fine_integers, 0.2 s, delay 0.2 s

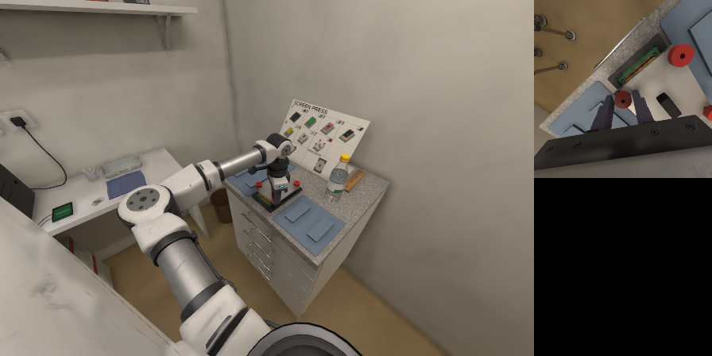R 685 232 61, 0 1 -100, 75 66 1, 32. Base. Camera 245 39 556, 68 36 -64, 46 -89 0
68511,23164,6105,-12978,-28599,-96,3235,0,0,0

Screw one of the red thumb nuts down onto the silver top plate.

68528,23180,6198,-9518,-29923,-94,1544,-4,-7,-1
